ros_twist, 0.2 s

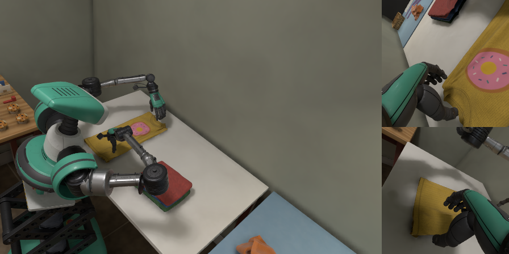R 314 90 92, -3 11 -99, 9 99 11, 70, tips 15 4 125, 21 89 125, 4 89 125, -12 89 122, -28 91 109. L 638 268 91, 12 7 -99, -4 100 6, 69, tips 15 -5 124, 21 -89 125, 4 -89 125, -12 -89 122, -28 -92 108. Base. Camera -71 -1031 1197, 48 63 -61, 86 -48 18

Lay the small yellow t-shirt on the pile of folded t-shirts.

right_twist: {linear: {x: 0.073, y: 0.019, z: 0.011}, angular: {x: -0.16, y: 0.04, z: -0.56}}
right_gripper: {position: 0.069}
right_thumb: {thumb_x: 0.000, thumb_y: 0.000, thumb_z: 0.000}
right_index: {index_x: 0.000, index_y: 0.000, index_z: 0.000}
right_middle: {middle_x: 0.000, middle_y: 0.000, middle_z: 0.000}
right_ring: {ring_x: 0.000, ring_y: 0.000, ring_z: 0.000}
right_little: {little_x: 0.000, little_y: 0.000, little_z: 0.000}
left_twist: {linear: {x: -0.077, y: 0.086, z: 0.013}, angular: {x: -0.14, y: 0.02, z: -0.43}}
left_gripper: {position: 0.069}
left_thumb: {thumb_x: 0.000, thumb_y: 0.000, thumb_z: 0.000}
left_index: {index_x: 0.000, index_y: 0.000, index_z: 0.000}
left_middle: {middle_x: 0.000, middle_y: 0.000, middle_z: 0.000}
left_ring: {ring_x: 0.000, ring_y: 0.000, ring_z: 0.000}
left_little: {little_x: 0.000, little_y: 0.000, little_z: 0.000}
cmd_vel: {linear: {x: 0.000, y: 0.000}, angular: {z: 0.00}}
